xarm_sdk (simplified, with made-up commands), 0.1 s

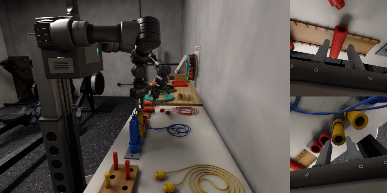R 387 -26 163, 0 0 -100, -58 -81 0, 33. L 455 312 70, -34 3 -94, -9 -100 0, 42. Base. Camera 473 -924 474, -6 96 -26, 100 5 -2
right.set_servo_cartesian([387.2, -26.4, 162.7, 179.9, 0.2, -35.4])
right.set_gripper_position(254)
left.set_servo_cartesian([455.3, 311.9, 70.2, -179.9, 19.8, -5.2])
left.set_gripper_position(326)
base.move(0.0, 0.0, 0.0)

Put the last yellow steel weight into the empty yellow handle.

right.set_servo_cartesian([394.1, -34.1, 195.1, 179.9, 0.1, -35.5])
right.set_gripper_position(258)
left.set_servo_cartesian([455.1, 312.0, 70.3, -179.9, 19.8, -5.2])
